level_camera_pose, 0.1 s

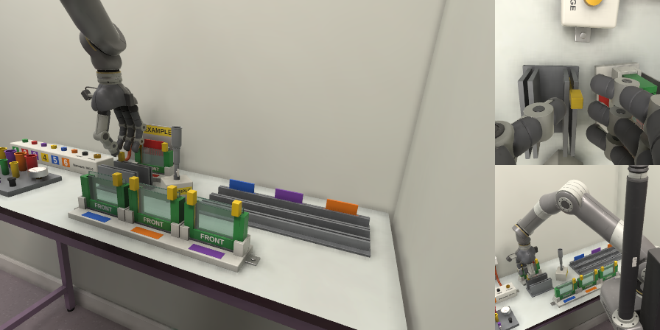R -349 216 804, 5 99 11, 37 -12 92, 22, tips 0 -24 176, 30 22 178, 0 21 178, -30 22 178. Camera 328, 2 30 95, 100 -7 0
R413554451505599511537488592022t500500500i500500500m500500500r500500500

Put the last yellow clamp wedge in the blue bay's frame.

R413557451505599511537488592022i500499500
